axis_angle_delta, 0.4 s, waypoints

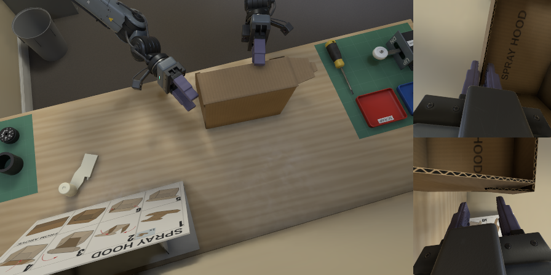R 385 -32 123, 69 72 -8, -6 17 98, 49. L 287 141 182, 100 6 0, 0 0 -100, 15. Base. Camera 727 55 819, -33 -4 -94, -11 99 -1

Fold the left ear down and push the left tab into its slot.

right position: -1.1 -0.8 0.4; rotation: 0.64 0.29 -0.71 0.7; gripper: 4.3
left position: -1.0 0.0 0.0; rotation: -0.04 -0.96 0.29 0.1; gripper: 1.9
base: 0.0 0.0 0.0
